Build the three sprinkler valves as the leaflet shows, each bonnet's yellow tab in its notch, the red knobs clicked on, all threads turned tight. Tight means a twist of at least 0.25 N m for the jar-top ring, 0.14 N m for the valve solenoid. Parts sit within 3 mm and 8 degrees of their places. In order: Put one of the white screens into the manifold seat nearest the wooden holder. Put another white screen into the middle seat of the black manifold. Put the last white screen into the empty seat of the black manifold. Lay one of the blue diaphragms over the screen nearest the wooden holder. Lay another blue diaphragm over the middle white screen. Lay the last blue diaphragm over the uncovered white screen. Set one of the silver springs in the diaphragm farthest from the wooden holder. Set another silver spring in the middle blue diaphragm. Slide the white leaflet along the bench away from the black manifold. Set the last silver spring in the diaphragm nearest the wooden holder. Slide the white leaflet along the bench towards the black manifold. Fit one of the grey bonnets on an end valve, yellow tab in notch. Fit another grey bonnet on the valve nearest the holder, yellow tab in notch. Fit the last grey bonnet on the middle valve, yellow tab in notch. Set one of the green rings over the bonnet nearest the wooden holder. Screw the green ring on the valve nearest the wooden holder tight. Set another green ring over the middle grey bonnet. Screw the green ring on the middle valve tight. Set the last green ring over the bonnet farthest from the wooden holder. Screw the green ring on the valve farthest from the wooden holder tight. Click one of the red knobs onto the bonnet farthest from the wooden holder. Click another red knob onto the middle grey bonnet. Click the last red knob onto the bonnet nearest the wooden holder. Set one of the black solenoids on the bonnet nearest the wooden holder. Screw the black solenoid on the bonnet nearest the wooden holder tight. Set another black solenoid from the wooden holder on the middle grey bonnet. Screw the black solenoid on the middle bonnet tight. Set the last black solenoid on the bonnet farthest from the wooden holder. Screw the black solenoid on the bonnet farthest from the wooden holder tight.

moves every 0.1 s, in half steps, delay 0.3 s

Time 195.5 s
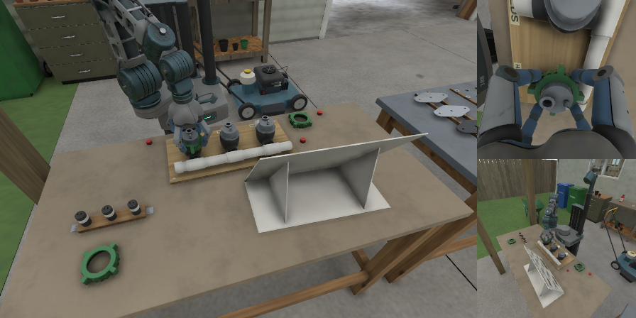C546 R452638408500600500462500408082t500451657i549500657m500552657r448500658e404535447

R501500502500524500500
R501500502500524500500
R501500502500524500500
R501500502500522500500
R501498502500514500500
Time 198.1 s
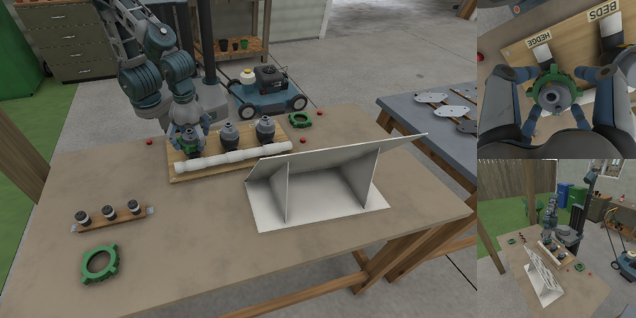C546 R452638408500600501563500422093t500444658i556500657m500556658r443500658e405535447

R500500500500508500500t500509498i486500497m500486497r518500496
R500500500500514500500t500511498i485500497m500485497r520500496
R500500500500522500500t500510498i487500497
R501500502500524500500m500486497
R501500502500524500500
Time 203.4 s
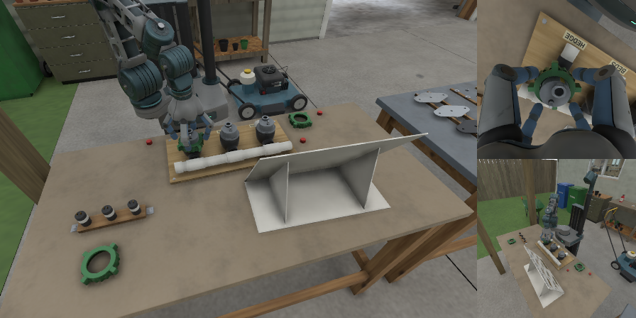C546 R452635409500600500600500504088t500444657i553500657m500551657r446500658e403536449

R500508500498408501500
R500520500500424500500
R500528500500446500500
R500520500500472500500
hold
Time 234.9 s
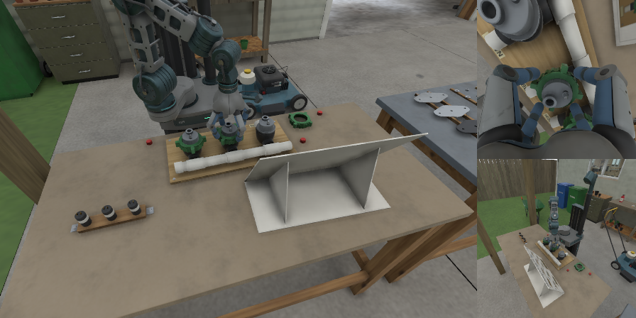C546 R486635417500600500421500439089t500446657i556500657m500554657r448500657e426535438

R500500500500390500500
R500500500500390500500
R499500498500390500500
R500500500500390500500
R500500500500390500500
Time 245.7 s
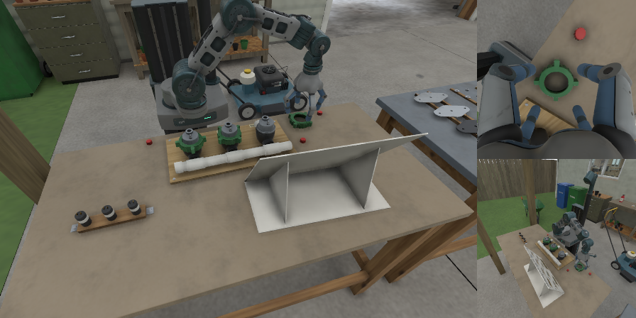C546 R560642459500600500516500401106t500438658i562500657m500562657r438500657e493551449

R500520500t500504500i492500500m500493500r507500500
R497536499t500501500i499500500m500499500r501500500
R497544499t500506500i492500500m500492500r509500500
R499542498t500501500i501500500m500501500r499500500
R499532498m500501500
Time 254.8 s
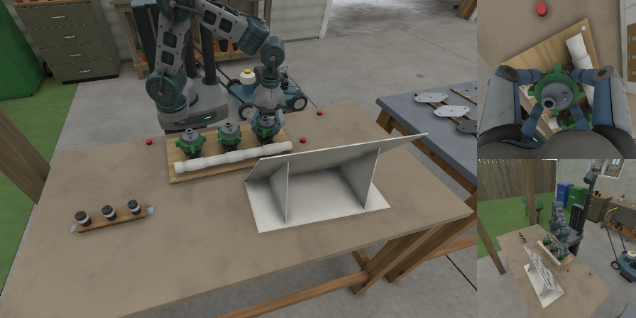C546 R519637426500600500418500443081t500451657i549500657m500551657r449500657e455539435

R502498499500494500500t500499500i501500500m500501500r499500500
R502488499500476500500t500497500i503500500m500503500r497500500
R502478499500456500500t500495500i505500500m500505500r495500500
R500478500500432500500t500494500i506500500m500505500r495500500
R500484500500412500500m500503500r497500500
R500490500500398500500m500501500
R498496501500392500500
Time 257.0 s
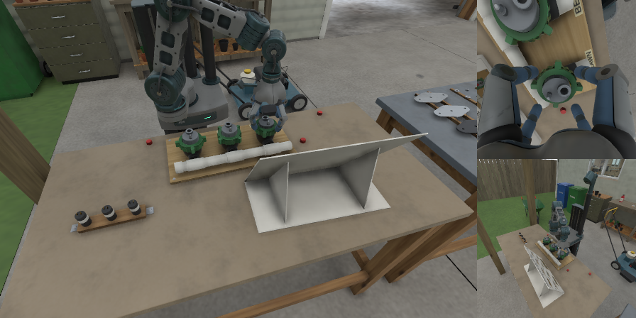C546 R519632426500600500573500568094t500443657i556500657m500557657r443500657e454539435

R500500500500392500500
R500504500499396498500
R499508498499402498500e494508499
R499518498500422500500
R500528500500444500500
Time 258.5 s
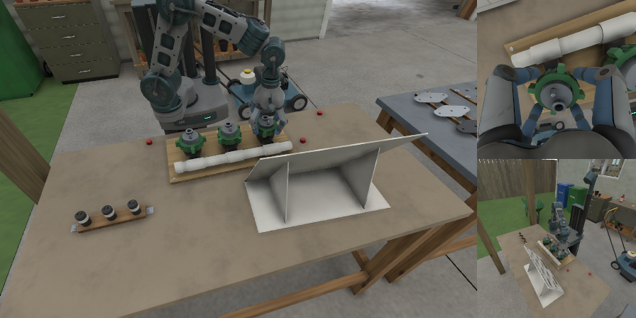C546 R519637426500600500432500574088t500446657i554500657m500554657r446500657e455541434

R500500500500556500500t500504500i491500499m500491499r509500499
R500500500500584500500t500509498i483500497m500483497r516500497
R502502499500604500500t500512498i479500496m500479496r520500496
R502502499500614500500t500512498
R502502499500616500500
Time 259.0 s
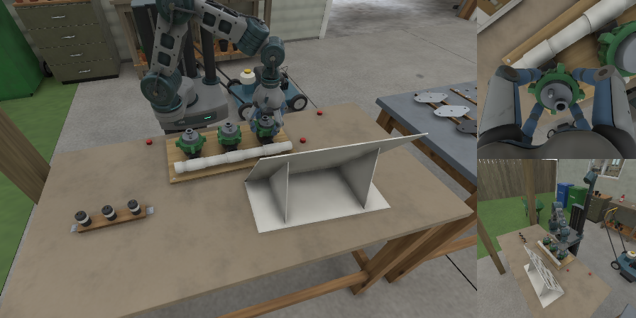C546 R519637426500600500459500591082t500450657i551500657m500551657r450500657e455540434

R503502501500614500500
R503502501500614500500
R503502501500614500500
R503502501500614500500
R503502501500616500500
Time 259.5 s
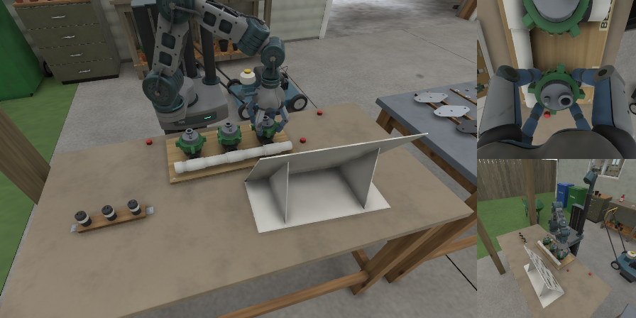C546 R519637426499600500560500580081t500451657i550500657m500550657r451500657e455540435

R503502501500616500500
R503502501500614500500e496506498
R503502501499614498500
R503502501499614498500
R504502499500614500500
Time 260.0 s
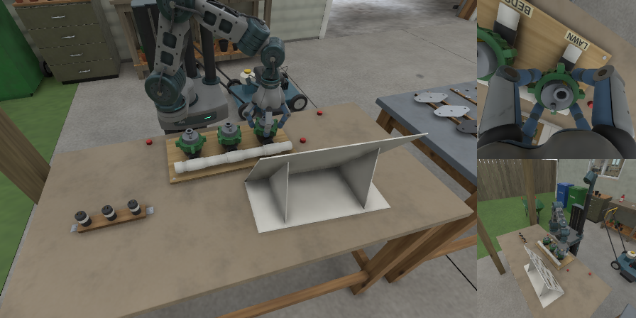C546 R519637426499600500599501485081t500451657i550500657m500550657r451500657e455539435

R503502498502614499500
R503502498500616500500
R503502498500616500500
R503502498499614498500
R502502499499614498500
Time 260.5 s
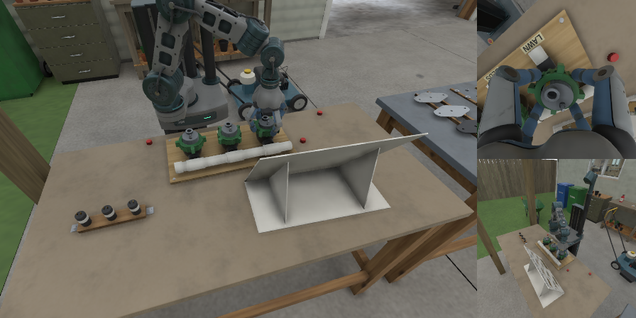C546 R519637426500600500534500406081t500451657i550500657m500550657r450500657e455540434

R503502498500612500500
R503502498500594500500
R502502499500572500500
R502500499500540500500
hold
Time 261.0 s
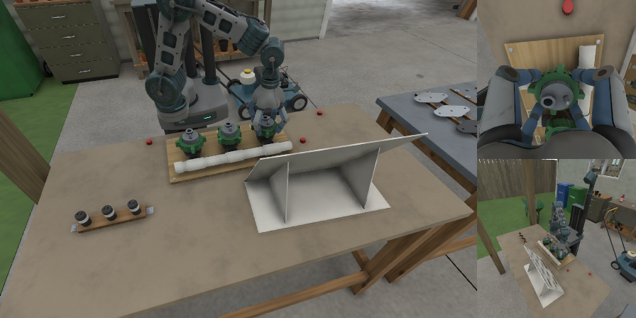C546 R519637426500600500435500424081t500451657i550500657m500550658r450500657e455539435

hold
Rt500508498i485500497m500485497r515500497
R502498499500494500500t500503499i495500499m500495499r505500499
R502488499500478500500t500499500i501500500m500501500r499500500
R502478499500458500500t500497500i503500500m500503500r497500500
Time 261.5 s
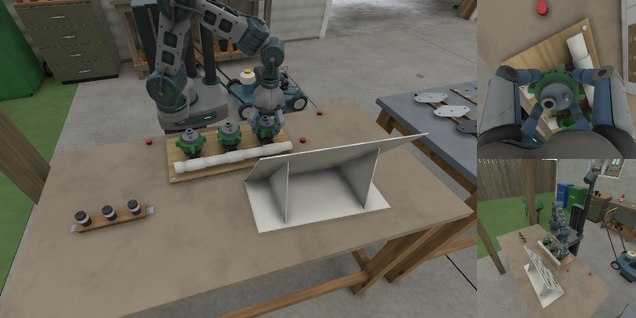C546 R519637426500600500418500442081t500451657i550500657m500550658r450500657e455539435

R502476499500432500500t500495500i505500500m500505500r495500500
R499484498500410500500t500494500i506500500r494500500
R500492500500398500500r496500500
R498496501500392500500
R500500500500390500500
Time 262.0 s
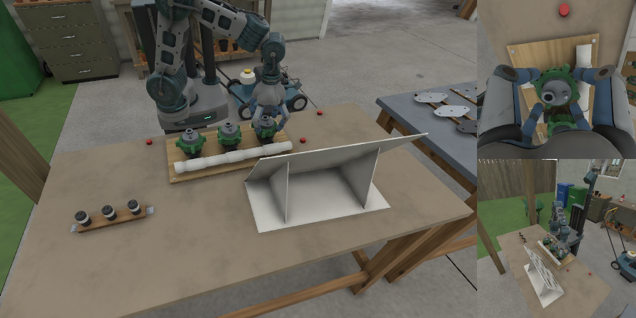C546 R519633426500600500447500415088t500447657i553500657m500554658r446500657e454539435

R499500498500390500500
R499500498500390500500
R500500500500390500500
R500500500500390500500
R500500500500390500500
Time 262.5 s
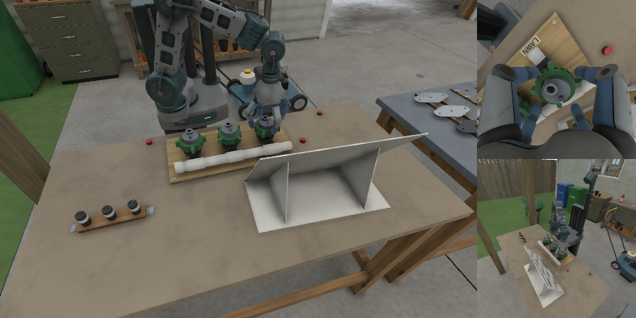C546 R519632426501600500544500410093t500444657i556500657m500556657r444500657e453538435

R500500500498390501500
R501500502498390501500
R501500502500390500500e499508498
R500500500500390500500
R497500499500392500500
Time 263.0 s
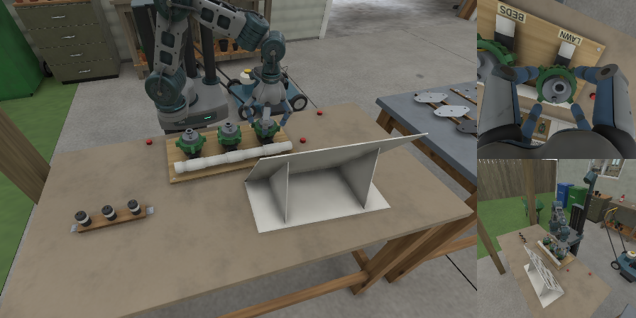C546 R519632426500600500600500492093t500444657i556500657m500556657r444500657e453539435

R500500500500390500500
R500500500500390500500
R500500500500390500500
R500500500500390500500
R500500500499392498500
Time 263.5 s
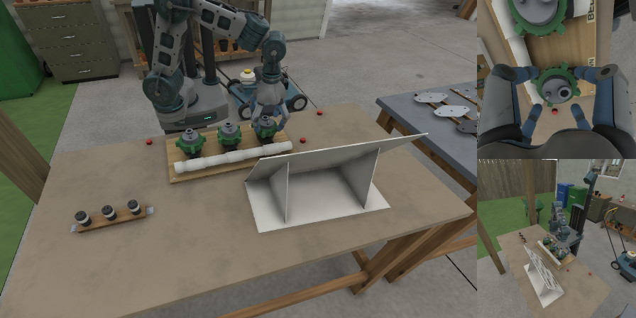C546 R519633426500600501558500582093t500444657i556500657m500556657r444500657e453540435

R500502500499396498500
R498508501498404501500
R500520500498422501500
R500528500500444500500
R500520500500470500500
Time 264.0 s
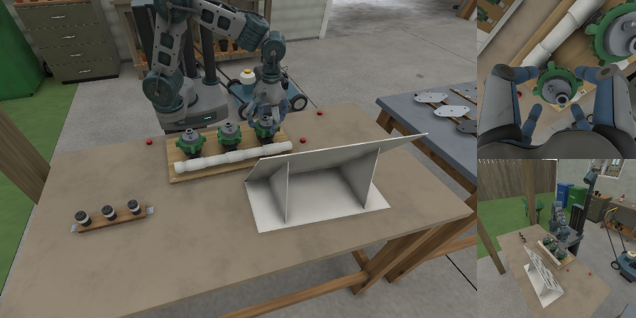C546 R519633426500600500462500593093t500444657i556500657m500556657r444500657e453540435

hold
hold
hold
Rt500506500i494500500m500494500r506500500
R498500501500502500500t500502500i497500500m500497500r503500500
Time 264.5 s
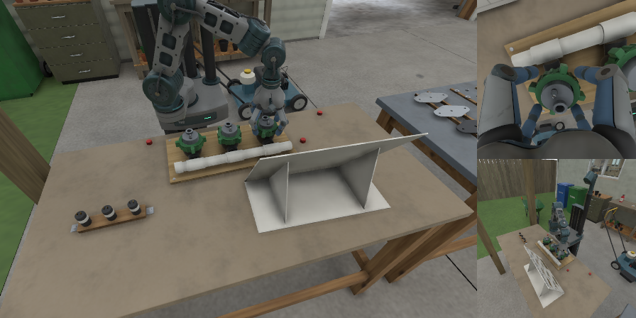C546 R519637426499600499433500574093t500444657i556500657m500556657r444500657e455540435

R498500501500504500500t500506500i491500499m500491499r509500499
R500500500500512500500t500505500i495500500m500495500r505500500
R502500499500532500500i500500501m500500501r505500500
R502500499500556500500t500502500i496500500m500495500
R500500500500584500500t500506499i487500498m500486497r511500498
R500500500499604498500t500511498i479500496m500479495r518500496
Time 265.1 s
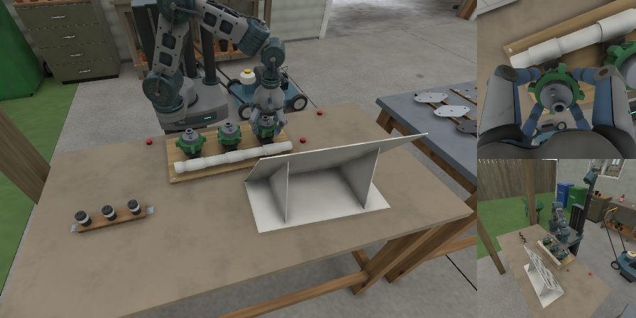C546 R519637426499600499436500577083t500449657i552500657m500552657r449500657e455540435

R500500500499614498500t500512497i479500495m500479495r519500495
R500500500500616500500t500512498r519500496e499502498
R500500500502614499500
R500500500502614499500
R501500502500616500500
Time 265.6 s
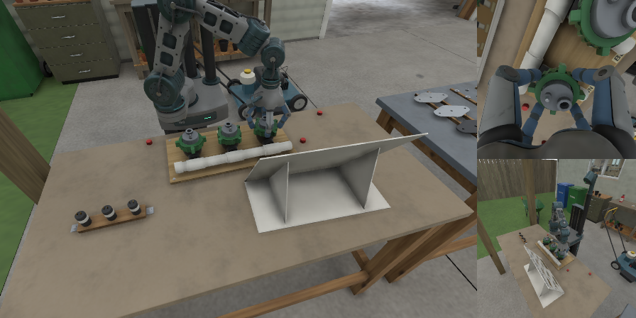C546 R519637426500600499511501599081t500450657i551500657m500550657r451500657e455540435

R503500501500614500500
R503500501500614500500
R503500501500614500500
R503500501499614498500e497504499
R503500501499616498500
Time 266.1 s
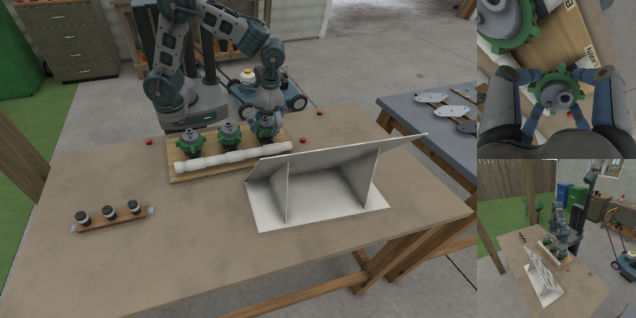C546 R519638426499600500593500538081t500450657i551500657m500550657r451500657e455540434

R503500501499616498500
R504500499500614500500
R504500499500614500500
R504500499499614498500
R504500499499616498500
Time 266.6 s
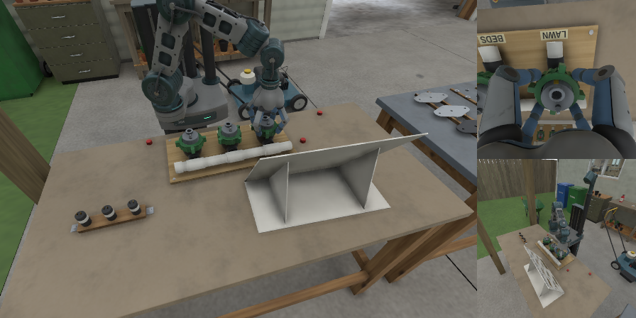C546 R519638426500600500577500436081t500450657i550500657m500550657r451500657e455540434

R503500498499616498500
R503500498499614498500
R503500498500612500500
R503500498500594500500
R503500498500572500500
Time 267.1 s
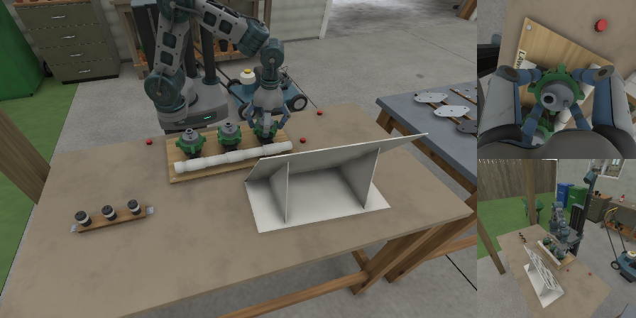C546 R519638426500600500480500402081t500450657i550500657m500550657r451500657e455539435

R503500498499540498500
hold
hold
R503498498t500508498i485501497m500485497r515501497
R503496498500494500500t500503499i495500499m500495499r505500499
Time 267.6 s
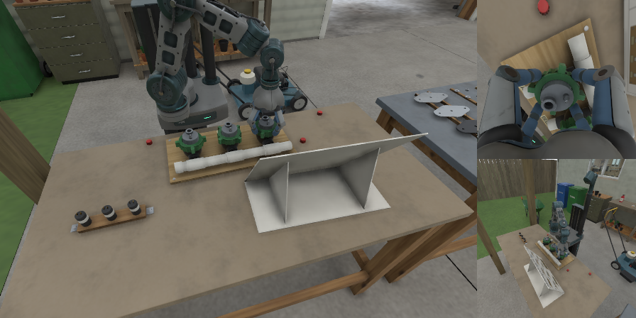C546 R519638426500600500419500442081t500451657i550500657m500550657r451500657e456539435

R503486498500478500500t500499500i501500500m500501500r499500500
R502476499500458500500t500497500i503500500m500503500r497500500
R502474499500432500500t500495500i505500500m500505500r496500500
R499484498500412500500t500494500r494500500
R499492498500400500500r496500500
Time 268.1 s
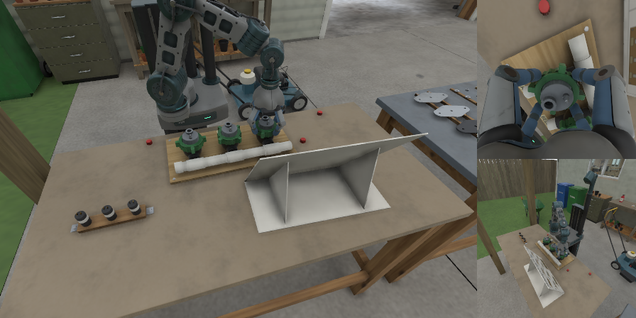C546 R519637426500600500422500437083t500450657i551500657m500552657r449500657e455539435

R500496500500394500500i502500500
R500500500500392500500e498508497
R500500500500392500500
R497500499500392500500
R500500500500392500500
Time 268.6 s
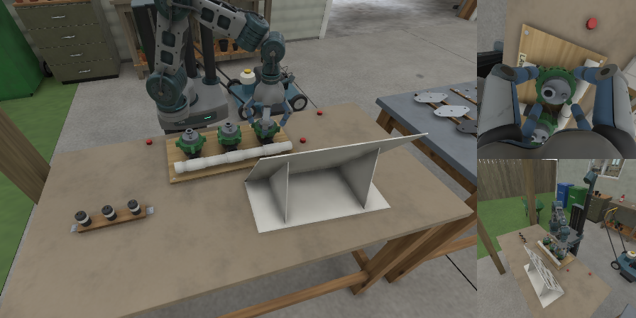C546 R519633426500600501492501400093t500444657i555500657m500556657r444500657e454538435

R500500500500392500500
R500500500500392500500
R500500500500392500500
R500500500500392500500
R500500500500392500500
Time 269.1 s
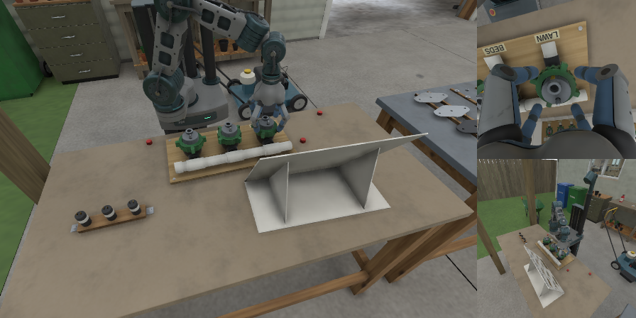C546 R519633426500600501581500441093t500444657i556500657m500556657r444500657e453539435

R500500500499392498500
R501500502499392498500
R500500500500392500500
R500500500498392501500
R500500500498392501500
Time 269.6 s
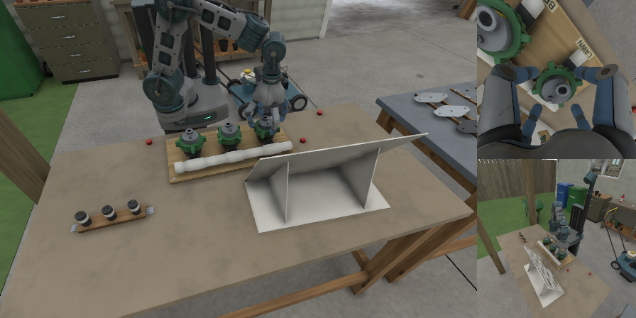C546 R519633426500600501593500537093t500444657i556500657m500556657r444500657e454539435

R498500501500392500500
R500500500500394500500
R499502498500398500500
R500506500500406500500
R500520500499424498500
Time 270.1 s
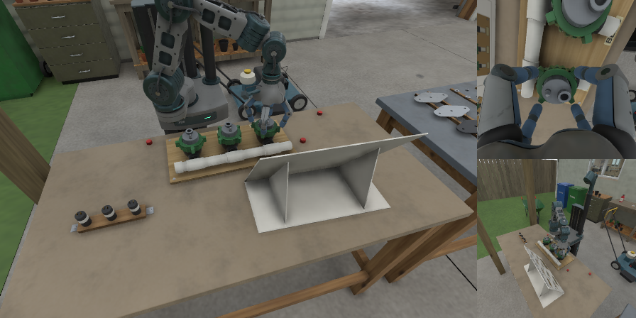C546 R519633426499600500517500599094t500444657i556500657m500556657r444500657e454539435

R500528500499444498500
R500520500500470500500
R500506500
hold
hold
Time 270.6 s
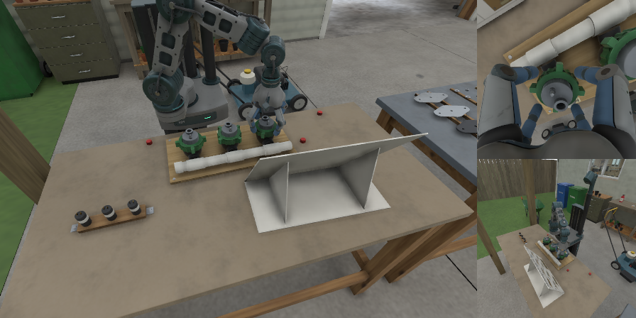C546 R519637426500600500442500582094t500444657i556500657m500556657r444500657e455540435

Rt500511500i489500500m500489500r510500500
R500500500500502500500t500504500i494500500m500494500r506500500
R500500500500506500500t500503500i496500500m500496500r504500500
R500500500500512500500t500501500i498500500m500498500r502500500
R500500500500530500500t500507500i490500499m500490499r510500499
